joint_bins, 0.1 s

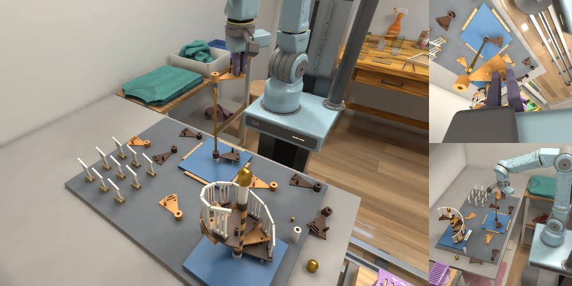R joints 14 2 13 115 -22 75 99, 416 -12 313, -1 -1 -100, -86 50 1, 9. Torso joints 503. Base. Camera 939 286 566, -63 -45 -64, -57 82 -1

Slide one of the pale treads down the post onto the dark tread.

128 129 128 131 131 121 131 0 128 128 128 128
